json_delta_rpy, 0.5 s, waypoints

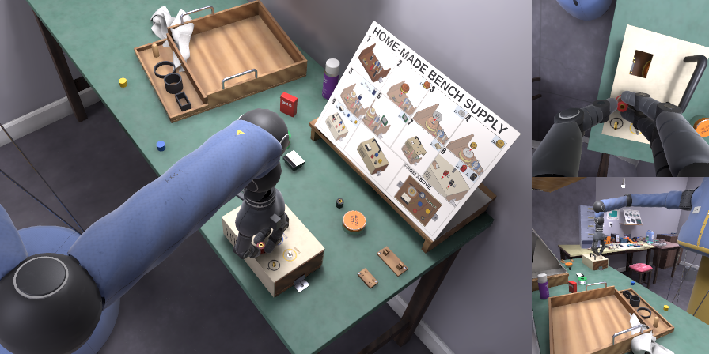R 725 -405 100, -1 0 -100, 83 55 -1, 4, tips 0 -15 176, 15 10 178, -15 12 178. Base. Camera 608 -994 1159, 13 58 -80, 98 -22 0

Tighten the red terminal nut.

{"arm": {"position": {"x": 1.2, "y": 2.5, "z": -0.7}, "rotation": {"roll": -0.2, "pitch": -0.3, "yaw": -55.7}, "grip": 0.00, "thumb": {"thumb_x": 0.0, "thumb_y": 8.1, "thumb_z": -3.2}, "index": {"index_x": 0.0, "index_y": -4.3, "index_z": -2.0}, "middle": {"middle_x": 0.0, "middle_y": -6.8, "middle_z": -2.6}}, "base": {"forward": -0.4, "left": 0.5, "turn_left": 0.0}}
